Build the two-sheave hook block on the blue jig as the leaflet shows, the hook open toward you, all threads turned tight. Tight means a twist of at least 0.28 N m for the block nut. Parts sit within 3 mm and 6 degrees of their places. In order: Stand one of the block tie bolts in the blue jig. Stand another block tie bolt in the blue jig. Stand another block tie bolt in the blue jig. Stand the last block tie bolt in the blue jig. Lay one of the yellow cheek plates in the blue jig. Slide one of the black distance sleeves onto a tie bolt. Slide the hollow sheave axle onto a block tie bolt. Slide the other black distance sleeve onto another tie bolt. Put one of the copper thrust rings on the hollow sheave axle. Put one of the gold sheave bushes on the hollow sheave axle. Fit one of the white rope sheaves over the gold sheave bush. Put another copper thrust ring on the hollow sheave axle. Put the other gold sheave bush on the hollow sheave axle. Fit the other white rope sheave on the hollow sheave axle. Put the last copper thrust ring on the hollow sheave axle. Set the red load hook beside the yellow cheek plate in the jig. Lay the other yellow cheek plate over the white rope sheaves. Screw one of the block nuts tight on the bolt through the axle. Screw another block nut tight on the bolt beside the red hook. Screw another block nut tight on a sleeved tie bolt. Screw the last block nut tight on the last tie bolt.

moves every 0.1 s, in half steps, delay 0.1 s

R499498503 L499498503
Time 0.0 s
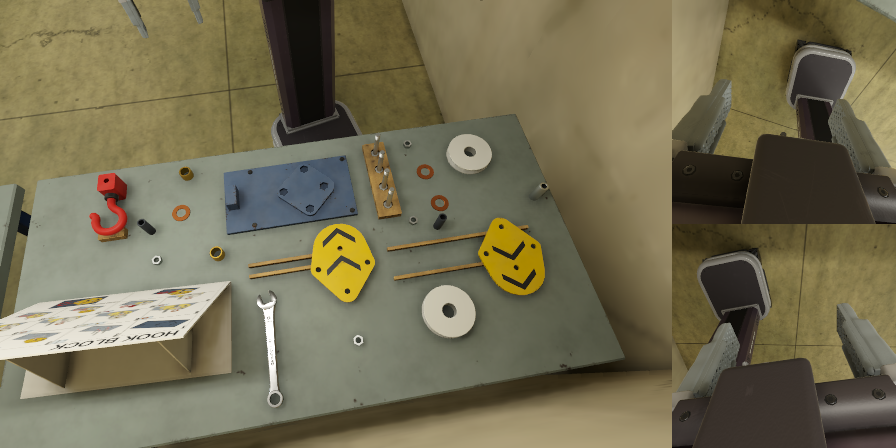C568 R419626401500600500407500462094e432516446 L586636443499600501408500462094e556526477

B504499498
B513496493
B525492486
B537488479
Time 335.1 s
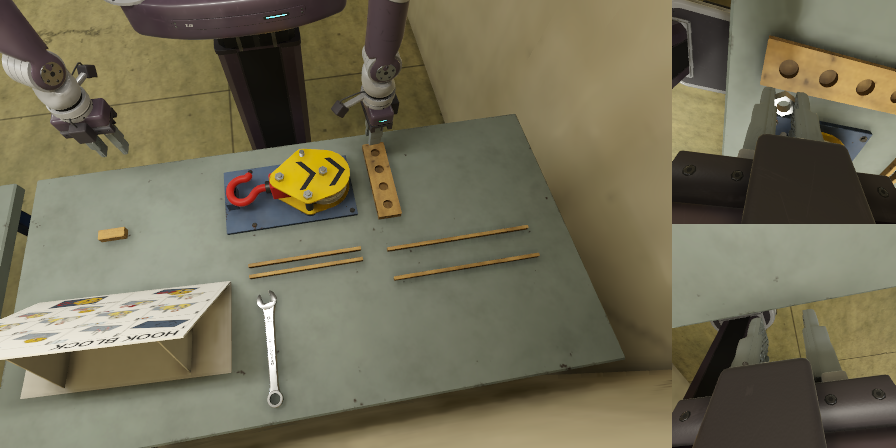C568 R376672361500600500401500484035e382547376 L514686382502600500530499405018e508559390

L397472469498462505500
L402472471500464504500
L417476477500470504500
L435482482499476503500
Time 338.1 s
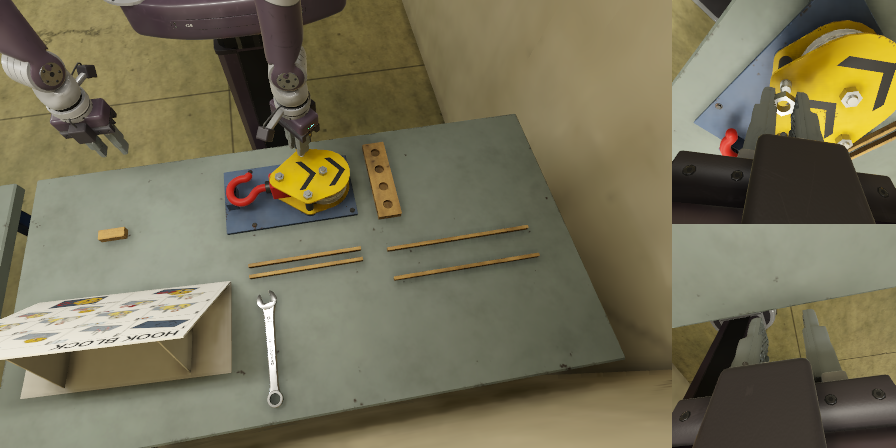C568 R376672361500600500401500484035e382547376 L478679370499600500572500431018e480553380

L504512503
L501508502
L501506502
L501504502
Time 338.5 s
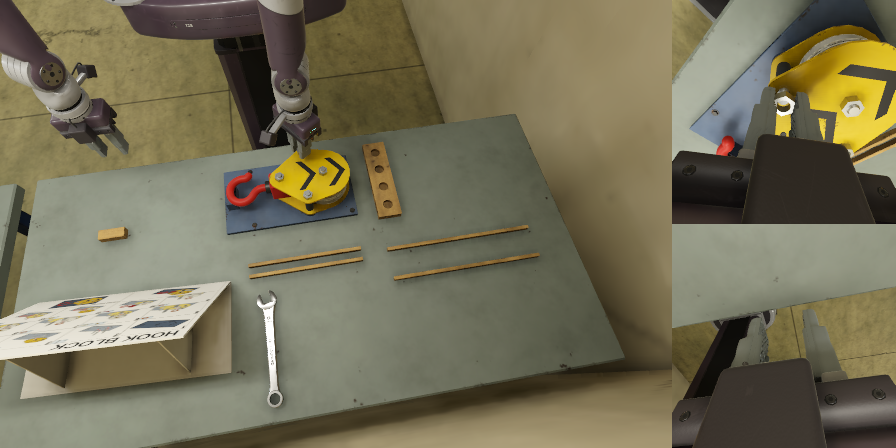C568 R376672361500600500401500484035e382547376 L478682370500600500572500431018e481556380

hold
hold
hold
L501500502
L501504502
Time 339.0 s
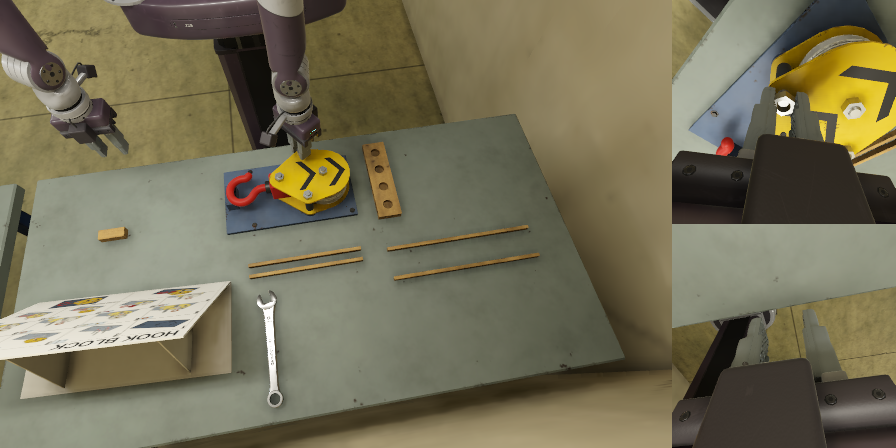C568 R376672361500600500401500484035e382547376 L478683370499600499572500431018e481556380

hold
hold
L501500502499548498500
L501500502499596498500
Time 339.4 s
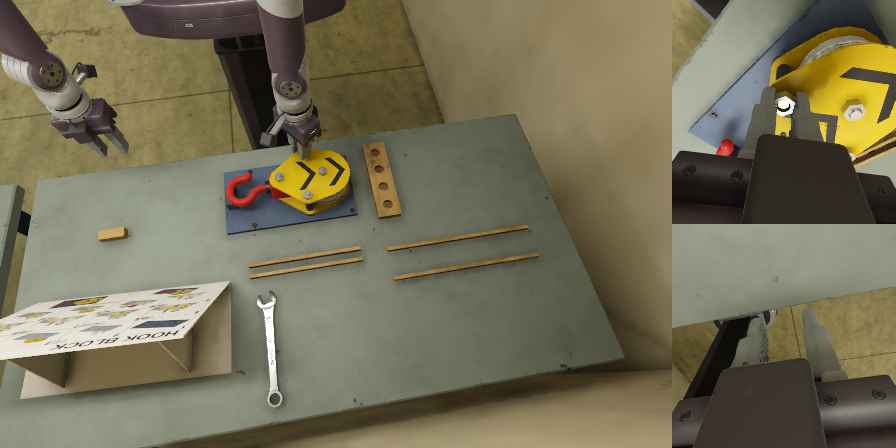C568 R376672361500600500401500484035e382547376 L478683370500600500563500422018e481557380

L501500502499616498500
L501500502499618498500
L501500502497618499500
L503500501497618499500
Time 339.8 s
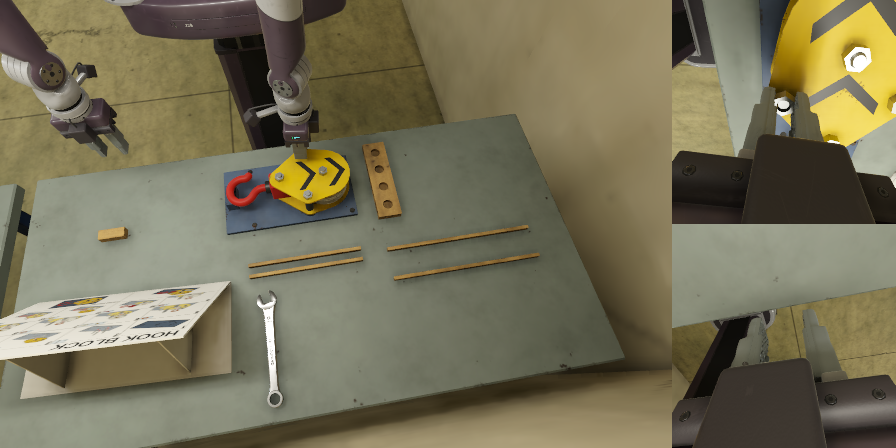C568 R376672361500600500401500484035e382547376 L478684371500600500492500400018e481557379

L503500501496616497500
L503500501496618497500
L503500501498616496500
L503500501499616498500
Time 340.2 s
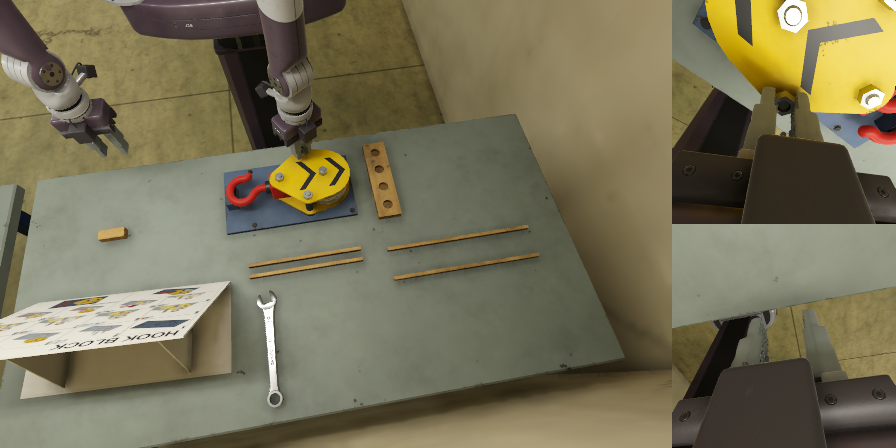C568 R376672361500600500401500484035e382547376 L478684371500600500412500452018e481557380

L503500501497616499500
L503500501497618499500
L503500501496618497500
L503500501498618496500
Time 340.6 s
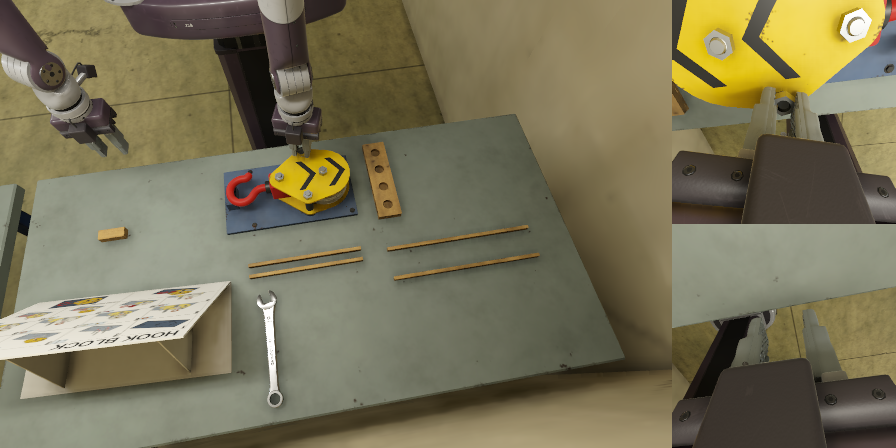C568 R376672361500600500401500484035e382547376 L478684371499600500407500536018e481557380

L503500501498616496500
Re499500498 L503500501497616499500e499500498
L503500501497616499500
L503500501497616499500
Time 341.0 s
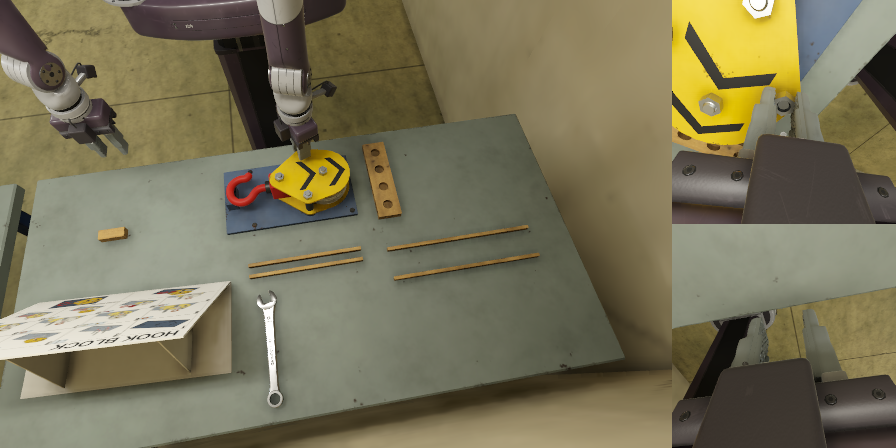C568 R376672362500600500401500484035e382547375 L478684370500600500467500594018e481557381

L503500501497610499500
L503500501499606498500
L503500501499608498500
L503500501499614498500
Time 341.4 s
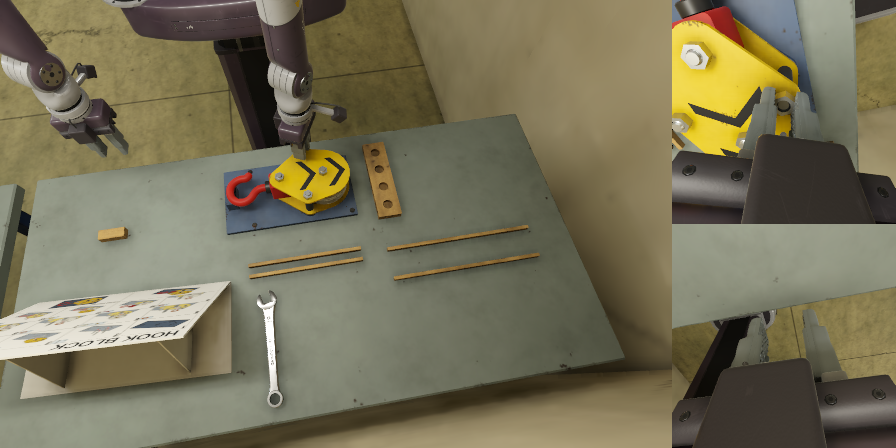C568 R376672361500600500401500484035e382547375 L478684370500600500547500588018e481557379

L503500501497614499500
L503500501496614497500
L503500501498584496500
L503500501499536498500
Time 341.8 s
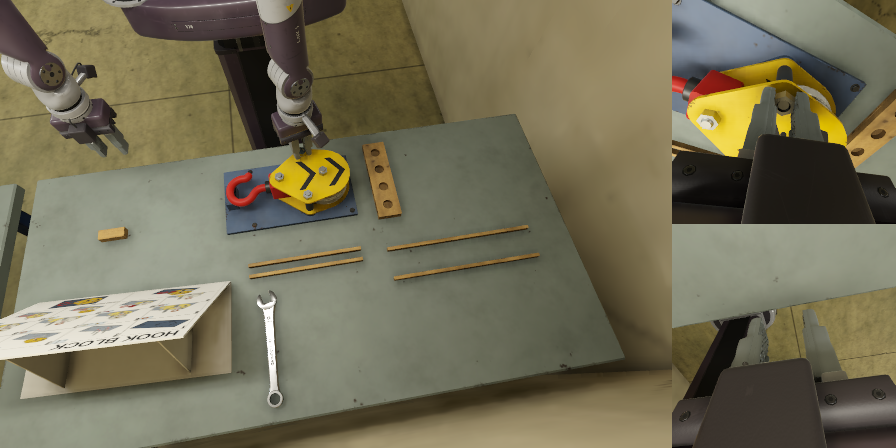C568 R376672361500600500401500484035e382547375 L478684370500600500595500531018e481557379

hold
hold
L503500501500492500511
L503500501500478500500
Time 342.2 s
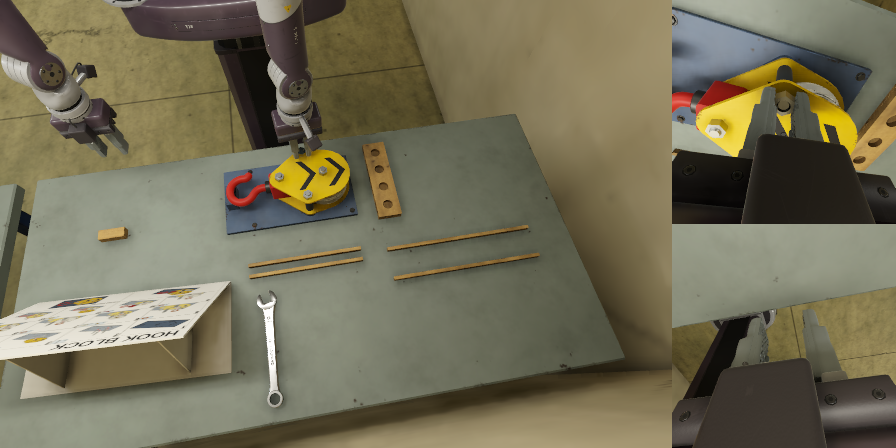C568 R376672361500600500401500484035e382547375 L478684370500600500596500528018e481557379

L503498501498440501500
L504498503498404501500
L502498504500386500500
L502498504501384502500
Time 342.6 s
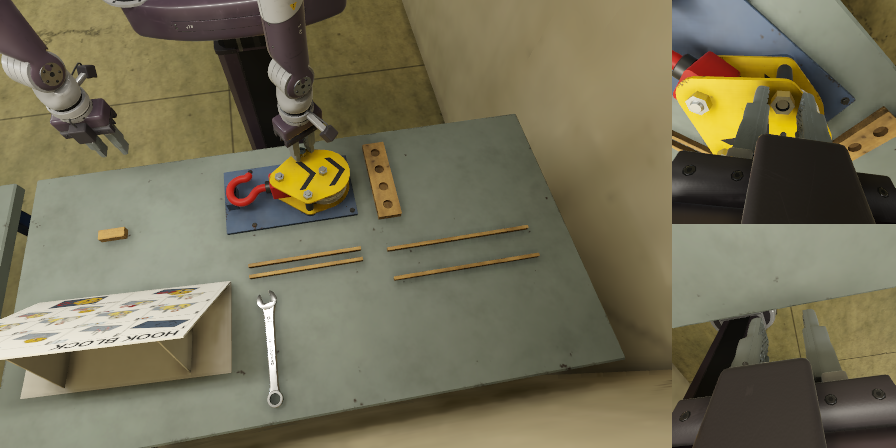C568 R376672361500600500401500484035e382547375 L479684370500600499570501571029e481557380

L501498502501382502500
L501498502501384502500
L500498504501384502500
L502498504501384502500
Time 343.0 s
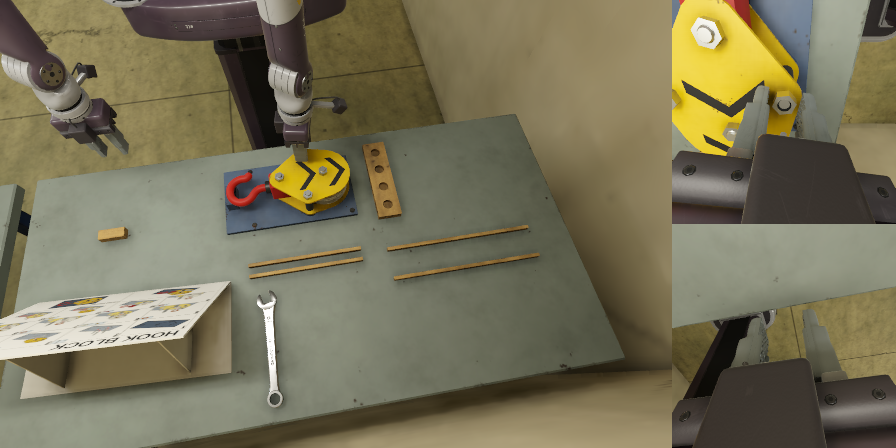C568 R376672361500600500401500484035e382547375 L478684370500600500480500598029e481557379

L501498502501386502500
L501498502499384503500
L499498503499384503500
L500498504501384502500
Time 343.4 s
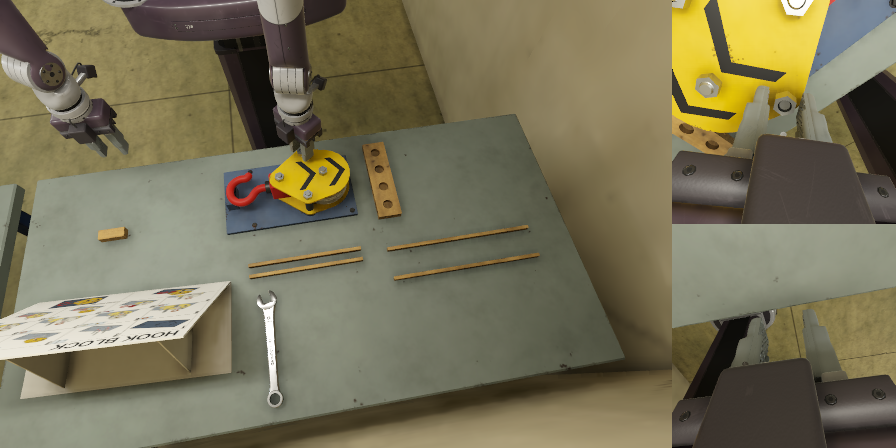C568 R376672361500600500401500484035e382547375 L478684370500600499412500548029e481557381

L501498502501386502500e497500495
L501498502501384502500e499500498
L501498502501384502500e500500500
L501498502501386502500e500500500
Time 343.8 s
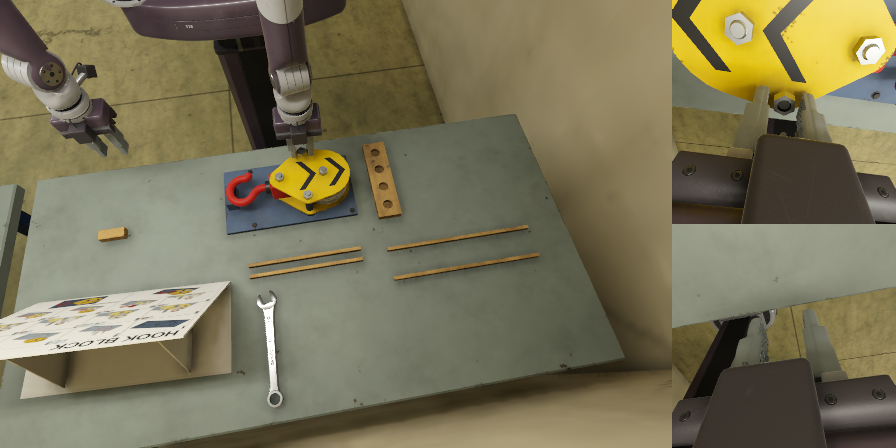C568 R376672361500600500401500484035e382547375 L478683370500600499403500475029e481557380

L501498502501384502500e500502500
L501498502501384502500e501502502
L501498502498386501500e499500503
L503498501498384501500e500500504
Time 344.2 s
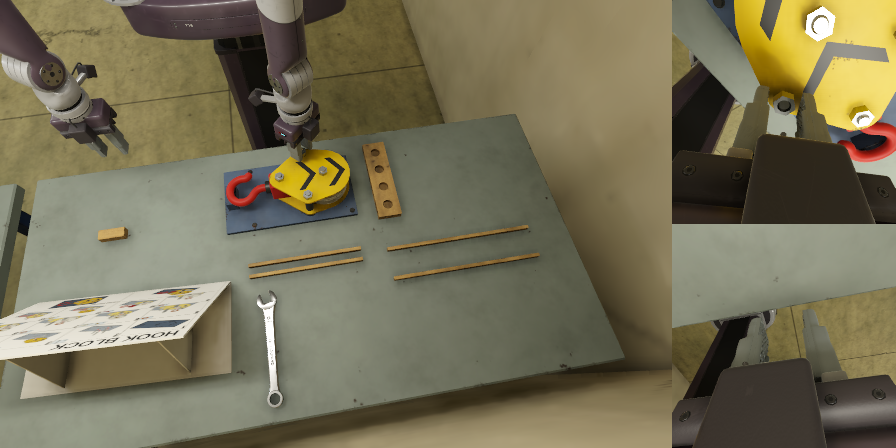C568 R376672361500600500401500484035e382547375 L479683371500600500455500411029e481557379

L501498502501384502500e501500502
L502498504501384502500e500500500
L501498502501384502500e501500502
L501498502499392503500e502500504
